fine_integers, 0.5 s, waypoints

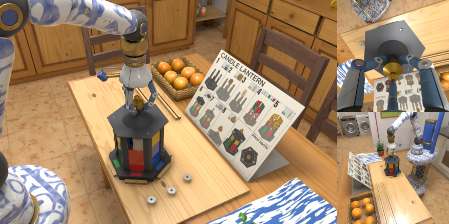R 483 -42 242, 0 1 -100, 94 35 1, 32, tips 0 -23 145, 21 12 145, -21 12 145. Base. Camera -13 -537 763, 63 48 -61, 62 -78 3
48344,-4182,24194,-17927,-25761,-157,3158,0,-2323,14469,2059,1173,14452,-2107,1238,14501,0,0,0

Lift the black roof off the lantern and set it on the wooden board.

48374,-4171,25758,-17928,-25768,-160,1661,0,70,13172,-939,-525,12454,986,-568,12404,2,2,0
